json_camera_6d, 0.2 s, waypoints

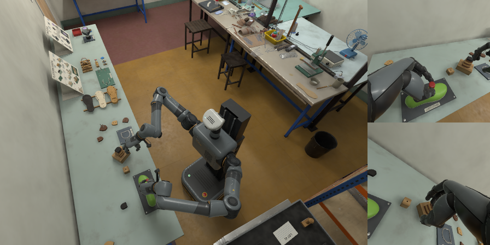R -340 186 1309, -12 59 80, -96 13 -25, 42, tips 16 18 124, 26 76 125, 6 76 125, -13 40 67. L -217 351 1173, -10 -3 99, 92 -39 8, 5, tips 16 -30 123, 25 -59 125, 6 -44 67, -13 -41 60. Base. Camera 2168, 0 -59 -81
{"right": {"position": [-0.340, 0.186, 1.309], "rotation": [0.251, 0.795, -0.553, -0.960, 0.131, -0.247], "gripper": 0.042, "thumb": [0.016, 0.018, 0.124], "index": [0.026, 0.076, 0.125], "middle": [0.006, 0.076, 0.125], "ring": [-0.013, 0.040, 0.067]}, "left": {"position": [-0.217, 0.351, 1.173], "rotation": [-0.389, -0.919, -0.064, 0.916, -0.393, 0.077], "gripper": 0.005, "thumb": [0.016, -0.030, 0.123], "index": [0.025, -0.059, 0.125], "middle": [0.006, -0.044, 0.067], "ring": [-0.013, -0.041, 0.060]}, "base": [0.000, 0.000, 0.000]}

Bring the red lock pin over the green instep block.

{"right": {"position": [-0.335, 0.196, 1.314], "rotation": [0.523, 0.699, -0.489, -0.844, 0.342, -0.413], "gripper": 0.042, "thumb": [0.016, 0.017, 0.123], "index": [0.026, 0.076, 0.125], "middle": [0.006, 0.076, 0.125], "ring": [-0.013, 0.040, 0.066]}, "left": {"position": [-0.227, 0.361, 1.178], "rotation": [-0.392, -0.918, -0.066, 0.915, -0.396, 0.074], "gripper": 0.001, "thumb": [0.017, -0.035, 0.122], "index": [0.025, -0.054, 0.123], "middle": [0.006, -0.044, 0.067], "ring": [-0.013, -0.041, 0.060]}, "base": [0.000, 0.000, 0.000]}
